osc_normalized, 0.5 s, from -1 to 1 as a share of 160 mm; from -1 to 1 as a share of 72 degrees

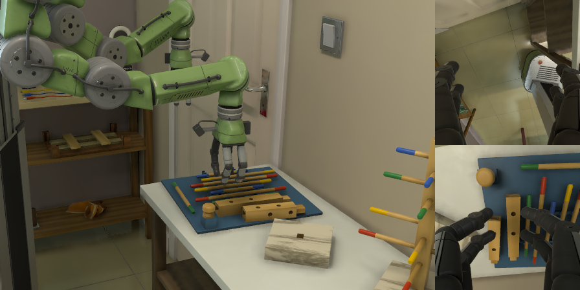R 472 -3 122, -1 0 -100, -33 95 0, 37, tips 18 -27 146, 18 26 146, -18 26 146, -18 -27 146. L 332 477 188, 0 0 -100, 13 -99 0, 126, tips 18 74 147, 18 -74 147, -18 -74 147, -18 74 147. Base. Camera 417 -1379 712, 2 94 -35, 100 -1 3

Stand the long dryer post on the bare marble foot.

[0.004, 0.078, -0.401, 0.002, -0.005, 0.007, 0.40, 0.000, 0.000, 0.000, 0.000, 0.000, 0.000, 0.000, 0.000, 0.000, 0.000, 0.000, 0.000, 0.001, 0.002, -0.001, 0.000, 0.000, 0.000, -1.00, 0.000, 0.000, 0.000, 0.000, 0.000, 0.000, 0.000, 0.000, 0.000, 0.000, 0.000, 0.000, 0.000, 0.000, 0.000]
